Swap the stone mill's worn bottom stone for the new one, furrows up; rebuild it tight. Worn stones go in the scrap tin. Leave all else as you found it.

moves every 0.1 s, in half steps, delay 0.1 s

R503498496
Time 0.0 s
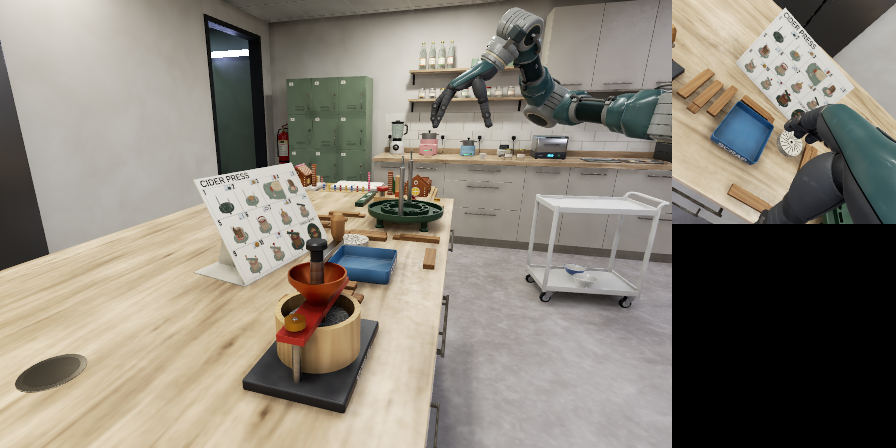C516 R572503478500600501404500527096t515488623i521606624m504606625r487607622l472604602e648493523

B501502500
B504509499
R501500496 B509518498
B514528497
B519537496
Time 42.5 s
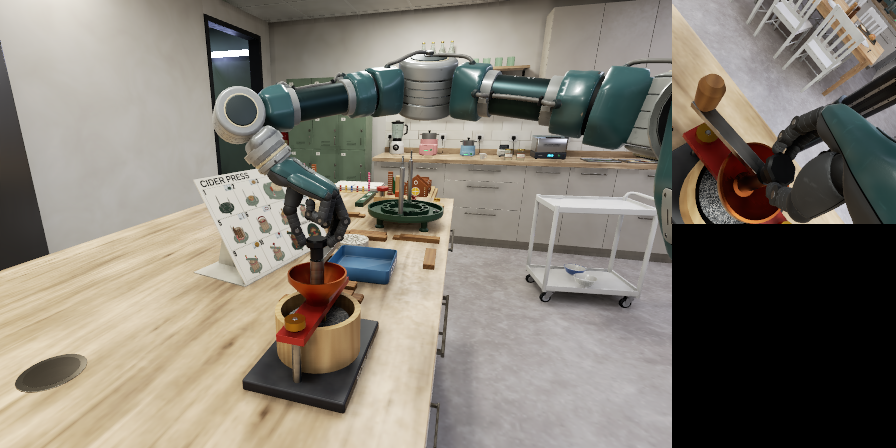C516 R489548396500600500600500506030t513525624i524569625m506571625r490543556l478542551e538488418

R502498492500504500500t501499500i500502500m499501500
R502498492500516500500t500499500i500502500m499502500e498496498
R501498494500556500500t500498500i500502500m499502500e510506512
R501498496502596500500t500493500i499505500m500506500r500499502l500499501
R504500499502618500500t500493500i499506499m501505500r500499504l501498503e537514548
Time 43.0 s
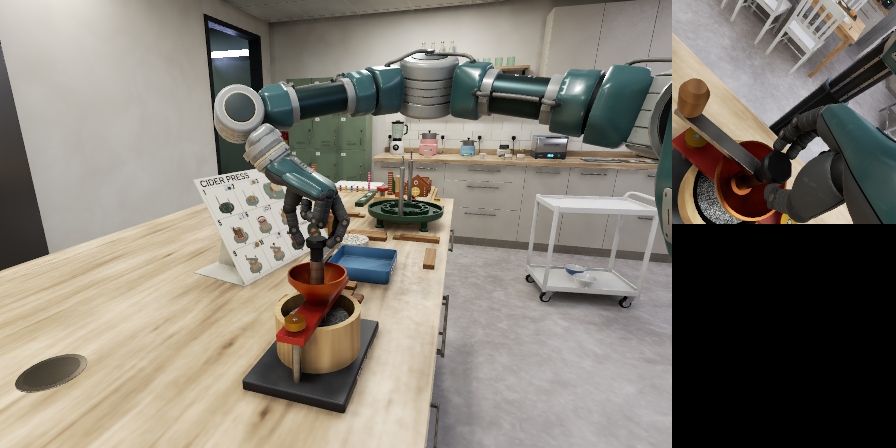C516 R488548395500600500596500471038t514522624i524574626m505575626r490543556l478542551e540489421

R504500499500622500500i499504500m501502500l500499503
R505498497500624500500t501498500i500501500r500499506l501499505e568502569
R503500495500624500500e580494569
R504498493502624500500r500500503l500500503
R504500493502624500500r500500502l500500502e597486563
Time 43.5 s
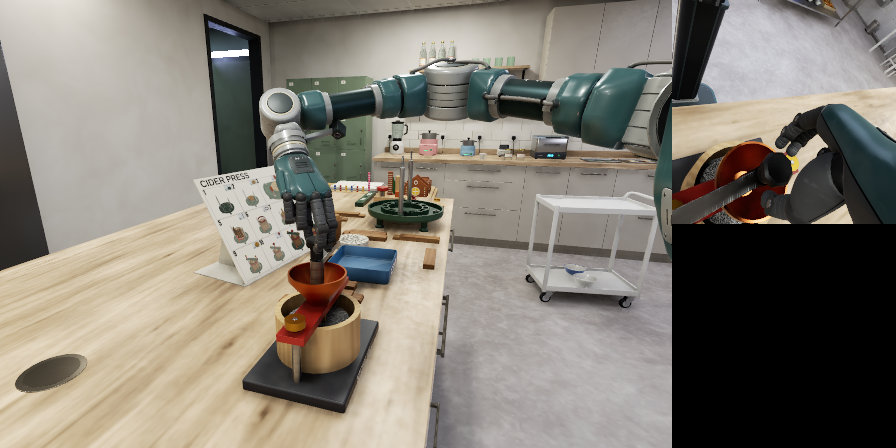C516 R488548396500600501531500405046t515516624i524578626m506577626r490541563l479540557e553489434

R503498495502622500500r500500502l500500502e594474550
R503500496500620500500
R501500494500608500500e567456520
R501500494500594502500r500499501l501499501
R501500496502582502500e527428487
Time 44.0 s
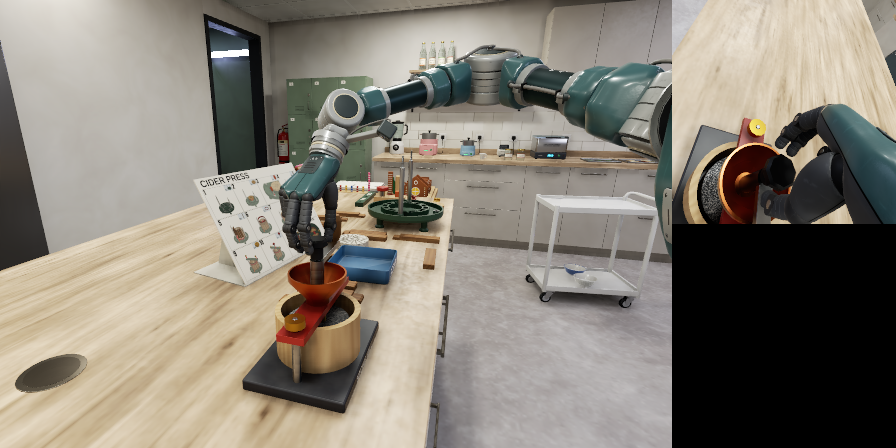C516 R489548396501600500436501423046t515516624i524578626m506577626r490541565l478540559e574481445

R503500496502570500500
R501498496502558500500
R500500498502552500500
R502500500500552498500e487444463
R502500498500554498500e491478484
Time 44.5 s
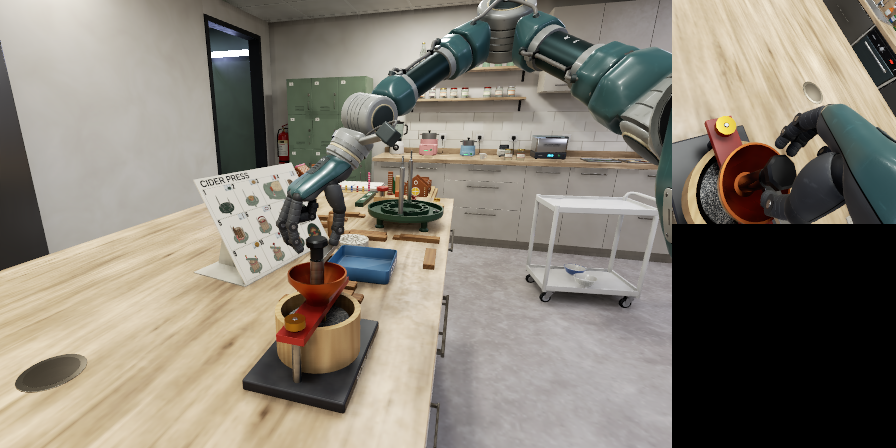C516 R488548396500600500406500467046t515516624i524578626m506577626r490540566l479539560e576461437

R502500498502560500500e494516507
R500498498502566502500e490538518
R498498498502568502500e483550521
R498498498502582500500e461562512
R498498498502602498500e438560495
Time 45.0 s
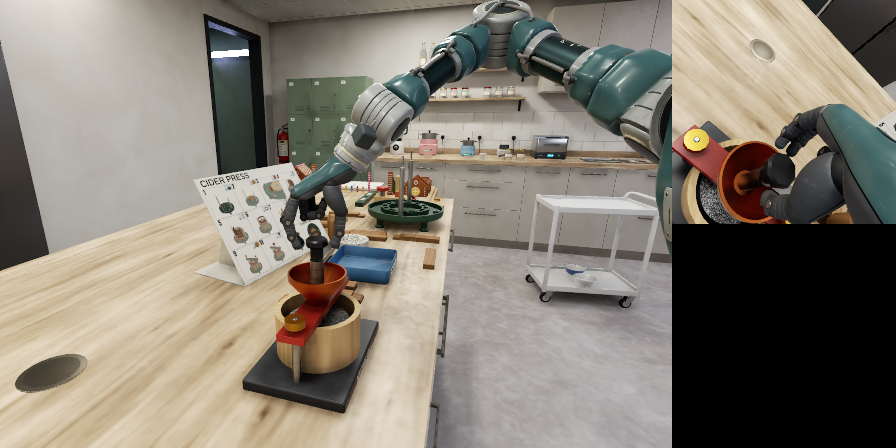C516 R489548396500600500402500521046t515516624i524578626m506577626r490540566l479539560e574464438

R500498498502618498500
R501498496504622499500
R501498496504624499500
R503498496504624499500e417498428
R502498498502622498500e428500430
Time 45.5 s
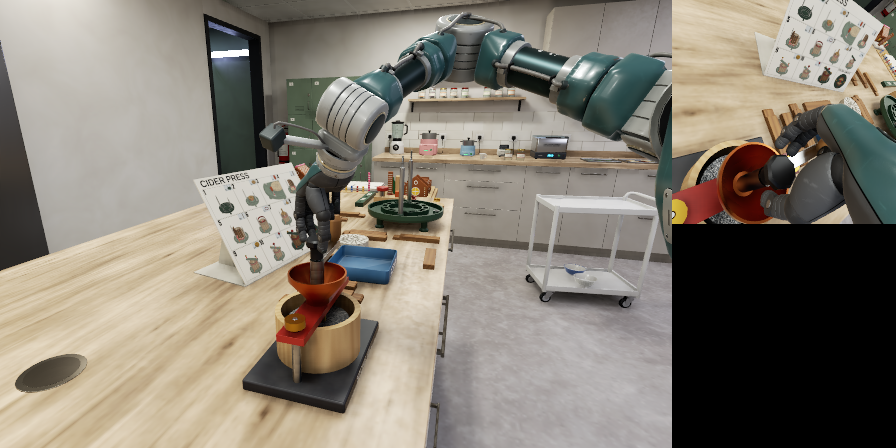C516 R488548396500600499467501594046t515516624i524578626m506577626r490540566l479539560e554471429

R502498498502622498500
R503498496502622498500e448516445
R503498496502620498500e457510448
R501496496502588500500
R501498496502542500500
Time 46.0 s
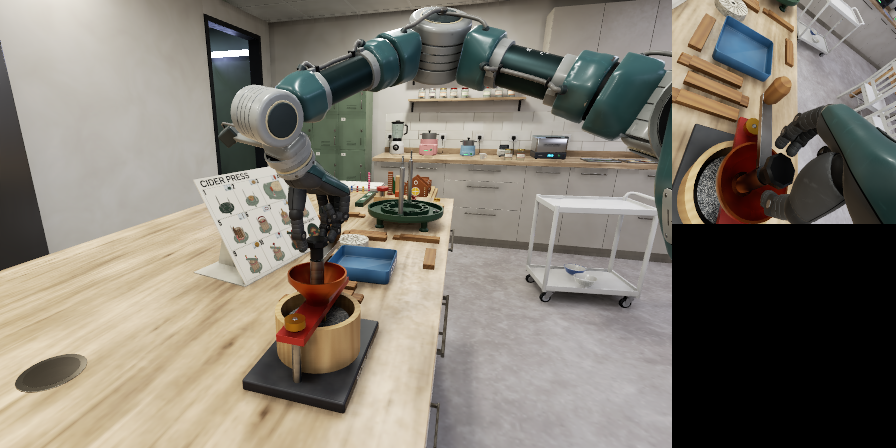C516 R488548396500600500566500575046t515516624i524578626m506577626r490540566l479539560e540473414

hold
hold
Ri500499500m500499500
R501500496500498500500t500506501i500493500m500493500
R501500496500496500500t500511501i500488500m500489500
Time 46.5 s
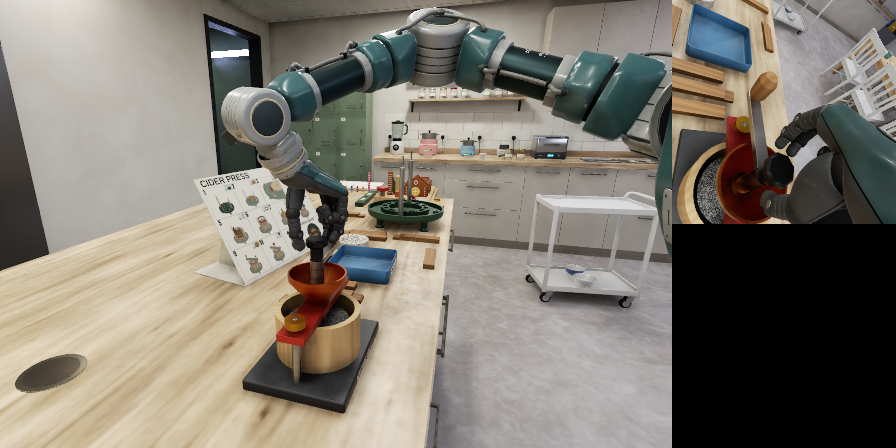C516 R488548396500600500573500569045t515516624i524577626m506577625r490540566l479539560e539474413

R503500496500488500500t500511498i499494499m500495498r500500499l500500499
R502498498500450502500t502526492i499488497m500488495r500500497l500500498
R500500498498408502500t504539483i498482494m500481492l501500497e527472520
R502498498498384500500t505542481i498479493m499479492r500500497
R502498500498378500500t505542480i497477492m499477491r500500497l501501497e550470543
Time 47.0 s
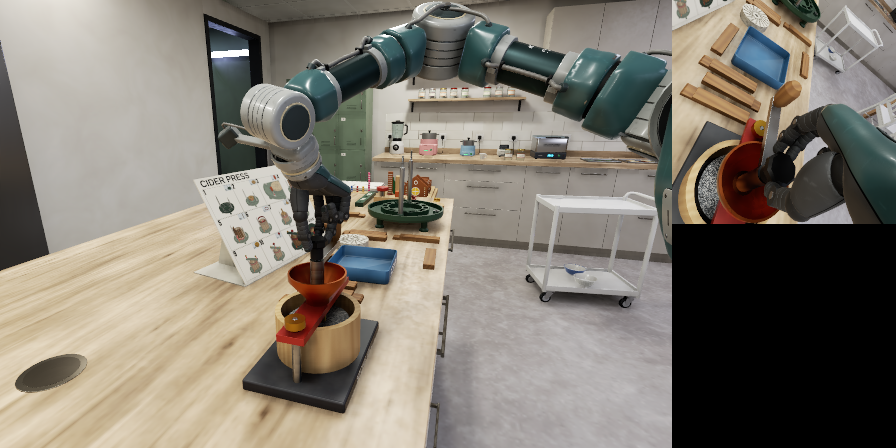C516 R488548395500600500536500593029t515525624i524569625m506570624r490540563l479539557e541471415

R502500500498378500500t505543480r500500497
R502500500498378502500r500500497l500500498e571486563
R500500498498378502500t503541481i498480493m501481492r500500497l500500498
R501502496498378500500t502537485i498482495m501484494l500500498e589530583
R501502496498378500500t501533487i498485496m501486495r500501497l500501498
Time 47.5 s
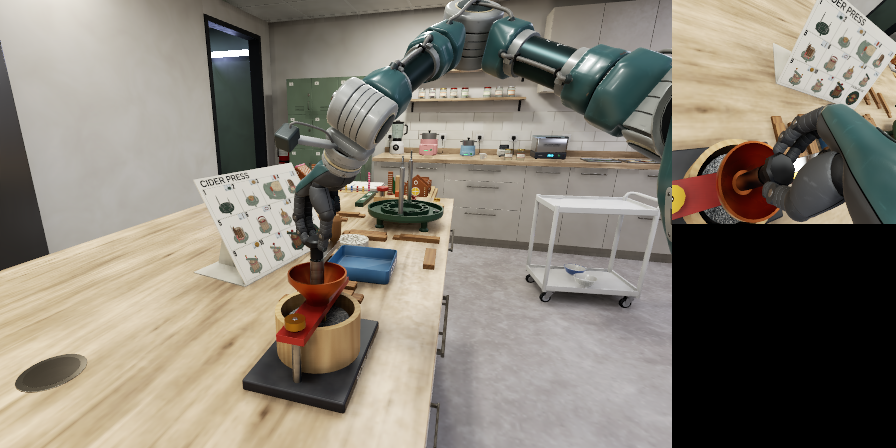C516 R489548396500600500428500569029t517525624i524568625m506569624r490540559l479539554e562468433

R501502496496380501500t500530489i498487496m500487495l500501498
R501502496498394502500t500527491i499488497m500488496
R501502496498410502500t500525492m500489497r499501499l500501499e553522531
R499502494498420500500i499489497
R499502494496424499500t500525492i498489497r500502499l500501499
